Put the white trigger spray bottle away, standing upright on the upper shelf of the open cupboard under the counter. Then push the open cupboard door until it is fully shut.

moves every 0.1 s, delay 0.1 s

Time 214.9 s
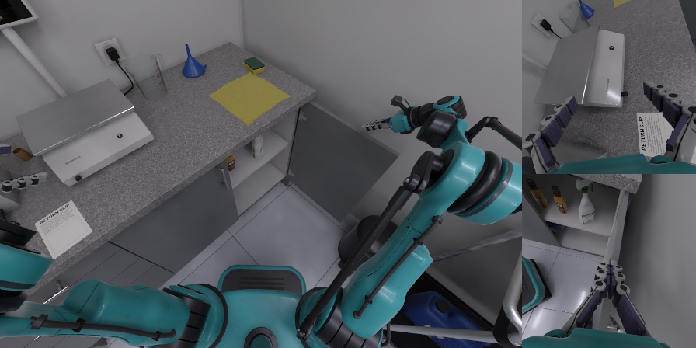C558 R609651402453574548570499571000e581574291 L350613330527564572583523449116e433554253

R534524511
R518534507
R502538498
R492535491
R483524484
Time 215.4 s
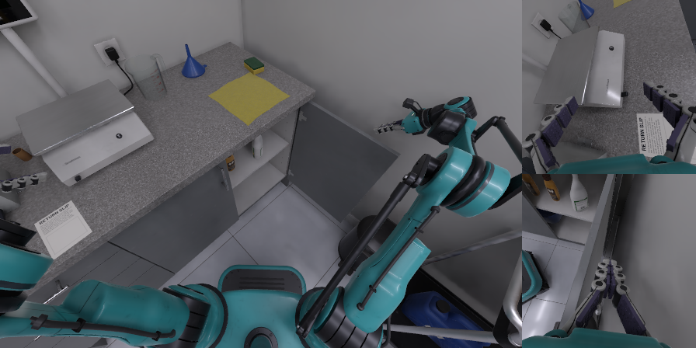C558 R620663405454576546570500571000e587583297 L350612330526564572583523449116e433554252

R477513480
R471504478500497500500
R466501477499495500500
R460500476500493500500
R454500474500492500500
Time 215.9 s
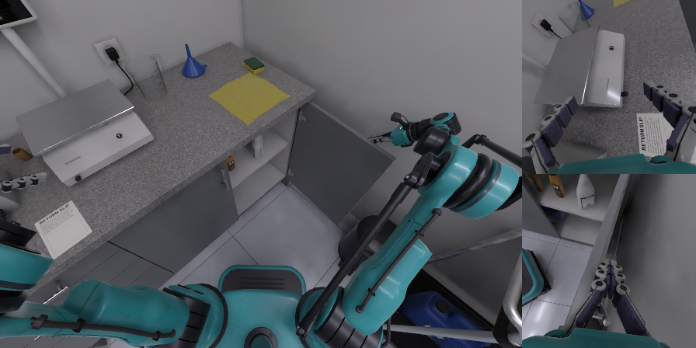C558 R609668397453576544568500573000e581576292 L350613330526564572583523449116e433554253

R446500471500491501500
R441499471500490501500
R436500473500490502500
R435500475501491501500
R433501479501492502500
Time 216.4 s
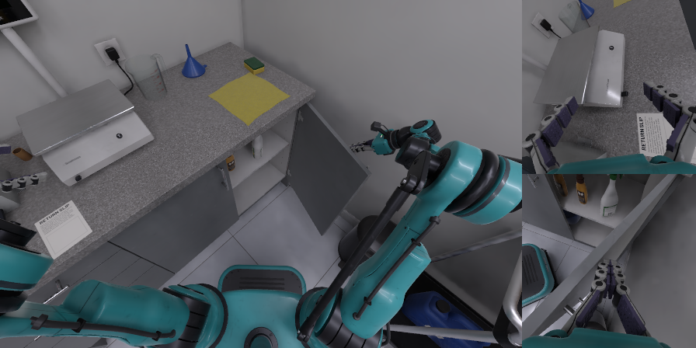C558 R582669385446575538557500582000e572567287 L350613330526564572583523449116e433554253

R432500483501493502500
R432501488500494502500
R432502493500495502500
R432503498
R431503503501498502500
